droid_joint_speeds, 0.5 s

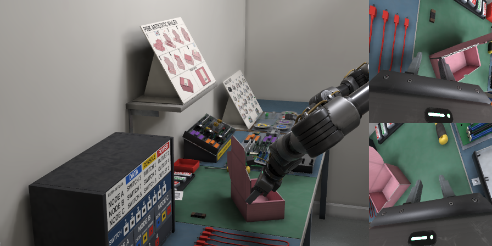R joints 47 41 -80 103 -28 -45 115, 550 -181 120, 56 25 -79, 4 -96 -28, 43. L joints 54 52 -95 107 -17 -41 119, 530 267 120, 58 -20 -79, 4 -96 28, 42. Torso joints 927. Base. Camera 34 1805 814, 42 -87 -27, -90 -43 -1

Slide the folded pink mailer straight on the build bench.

[0.00, 0.00, 0.00, 0.01, 0.00, 0.00, 0.00, 0.61, 0.00, 0.00, 0.00, 0.01, 0.00, 0.00, 0.00, 0.62, 0.000, 0.023, 0.000, 0.004]
